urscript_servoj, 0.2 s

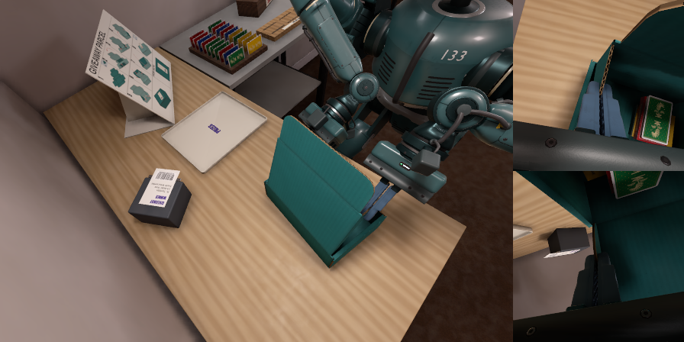R joints 134 11 -125 124 -121 78 130, 486 -69 143, 86 -17 -49, 21 98 3, 2. L joints 109 44 -88 117 69 -84 75, 508 141 182, 66 -2 -75, -1 -100 2, 2. Torso joints 245. Base. Camera 746 175 617, -29 -48 -83, -74 66 -12
servoj([2.3301, 0.1984, -2.1767, 2.1564, -2.1163, 1.3690, 2.2739]) # right
rq_move(250) # right
servoj([1.8976, 0.7602, -1.5434, 2.0485, 1.2082, -1.4653, 1.3115]) # left
rq_move(251) # left
set_torso([0.245])
set_base([0.000, 0.000, 0.0000])

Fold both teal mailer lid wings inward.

servoj([2.2976, 0.1265, -2.2464, 2.2325, -2.2950, 1.4762, 2.4204]) # right
rq_move(255) # right
servoj([1.8639, 0.8276, -1.5688, 2.2033, 1.0358, -1.4215, 1.3928]) # left
rq_move(254) # left
set_base([0.000, 0.000, -0.0001])
